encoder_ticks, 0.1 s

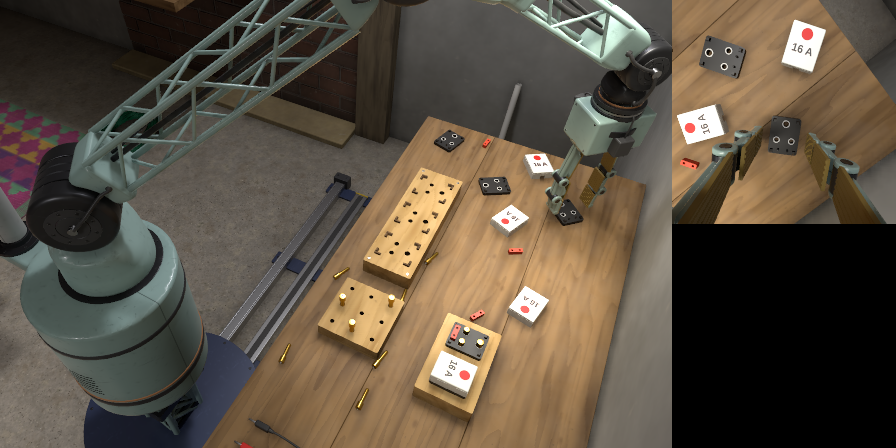R joints 51 51 71 0 59 -95, 630 -741 49, 0 0 -100, 69 -72 0, 68. Torso joints 50. Base. Camera -320 -694 886, 58 32 -75, 49 -87 0
2629,2624,2856,2048,2714,972,68,50,0,0,2048

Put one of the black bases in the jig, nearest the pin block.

2628,2629,2869,2047,2691,967,68,50,0,0,2048
